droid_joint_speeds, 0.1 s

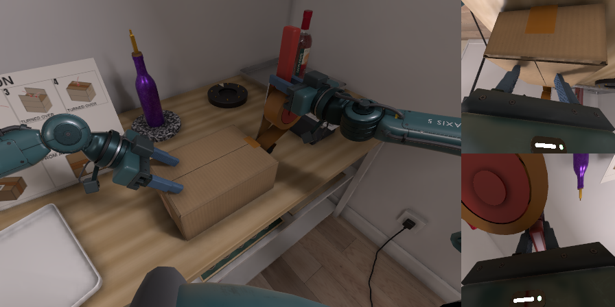R joints 67 75 -80 118 -28 -24 111, 567 -264 993, 94 34 -1, -34 94 4, 22. L joints 77 40 -86 102 106 -49 -39, 454 13 860, 1 -71 -70, 100 1 0, 70. Torso joints 303. Base. Head -15 44. Camera 108 -22 1235, 70 -19 -69, -26 -97 0

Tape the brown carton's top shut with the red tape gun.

[-0.23, -0.07, 0.05, -0.02, -0.32, -0.10, 0.19, 1.00, 0.00, 0.00, 0.00, 0.00, 0.00, 0.00, 0.00, 0.37, 0.000, 0.000, 0.000, 0.00, 0.00, 0.00]
